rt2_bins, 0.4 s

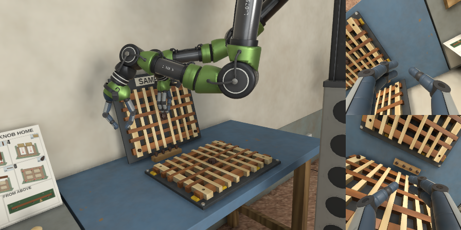R 585 100 230, 0 0 -100, -39 92 0, 20, tips 0 -19 145, 12 18 146, -12 18 146. L 484 411 256, 0 0 -100, 67 74 0, 21, tips 0 20 145, 12 -19 147, -12 -19 146. Base. Camera -251 863 494, 70 -67 -25, -70 -70 -8

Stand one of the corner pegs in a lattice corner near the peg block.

0 128 128 94 128 128 128 213 128 128 128 128 128 128 128 128 128 128 128 94 128 128 128 212 128 128 128 128 128 128 128 128 128 128 128 128
